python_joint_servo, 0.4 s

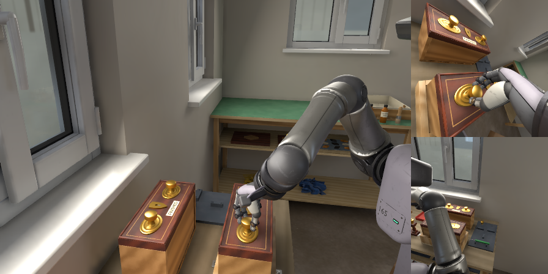R joints 144 -14 38 74 -45 -89 124, 498 24 200, 0 0 -100, 27 -96 0, 21, tips 9 22 104, 21 54 105, 4 57 106, -9 36 47. Torso joints 680. Base. Camera 676 578 603, -14 -93 -34, -99 15 0
arm.servo_j([2.507, -0.248, 0.656, 1.296, -0.788, -1.545, 2.164])
arm.gripper.move(0.021)
arm.move_thumb(0.009, 0.022, 0.104)
arm.move_index(0.021, 0.054, 0.105)
arm.move_middle(0.004, 0.057, 0.106)
arm.move_ring(-0.009, 0.036, 0.047)
torso.move(0.680)
base.move(0.000, 0.000, 0.000)

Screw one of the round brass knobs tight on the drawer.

arm.servo_j([2.507, -0.249, 0.655, 1.293, -0.784, -1.550, 2.169])
arm.gripper.move(0.006)
arm.move_thumb(0.015, 0.032, 0.102)
arm.move_index(0.020, 0.049, 0.104)
arm.move_middle(0.004, 0.051, 0.104)
